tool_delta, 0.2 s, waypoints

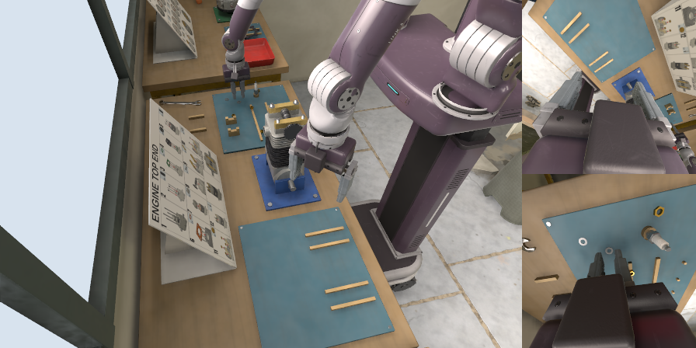R -105 749 1080, 0 100 1, 98 -1 21, 22. L 104 505 420, 0 100 0, -83 0 56, 94. Base. Camera 787, -2 75 66, 100 2 0

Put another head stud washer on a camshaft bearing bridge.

R500500518501499498500 L500500500500500501500 B501501500
